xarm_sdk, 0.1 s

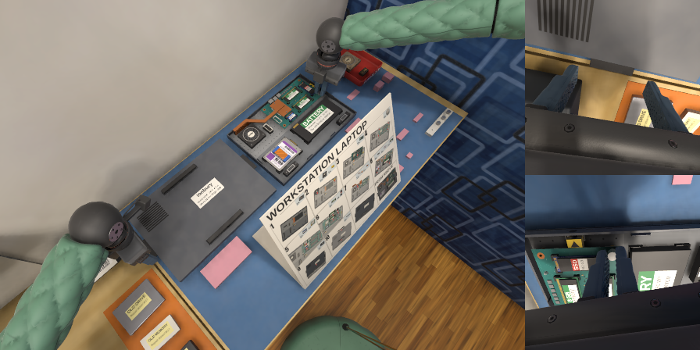R 741 -596 41, 0 0 -100, -98 -19 0, 10. L 730 115 68, 0 0 -100, -100 0 0, 80. Base. Camera 401 -6 793, 31 -29 -90, -71 -70 -2
right.set_servo_cartesian([741.5, -596.2, 41.2, -179.9, 0.2, -78.9])
right.set_gripper_position(77)
left.set_servo_cartesian([729.7, 114.9, 67.5, -179.8, 0.0, -90.0])
left.set_gripper_position(619)
base.move(0.0, 0.0, 0.0)

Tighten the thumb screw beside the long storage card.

right.set_servo_cartesian([741.4, -596.4, 41.1, -180.0, 0.2, -105.4])
right.set_gripper_position(0)
left.set_servo_cartesian([729.9, 114.8, 67.2, -179.8, 0.0, -90.0])
